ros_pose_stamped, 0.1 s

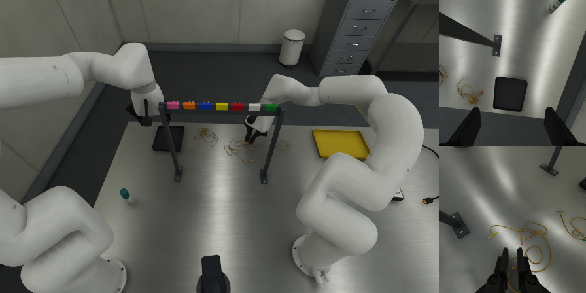R 536 -214 67, -44 48 -76, 74 68 0, 13. L 536 164 216, 0 0 -100, 0 100 0, 89. Camera -85 -9 802, 62 -7 -78, -11 -99 0
right_pose: {position: {x: 0.5362, y: -0.2142, z: 0.0674}, orientation: {x: -0.377, y: -0.859, z: -0.139, w: 0.316}}
right_gripper: {position: 0.0130}
left_pose: {position: {x: 0.5362, y: 0.1642, z: 0.2156}, orientation: {x: 0.000, y: 1.000, z: 0.000, w: 0.000}}
left_gripper: {position: 0.0890}

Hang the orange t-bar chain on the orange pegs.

right_pose: {position: {x: 0.5324, y: -0.2044, z: 0.0644}, orientation: {x: -0.370, y: -0.863, z: -0.136, w: 0.317}}
left_pose: {position: {x: 0.5361, y: 0.1643, z: 0.2156}, orientation: {x: 0.000, y: 1.000, z: 0.000, w: 0.000}}
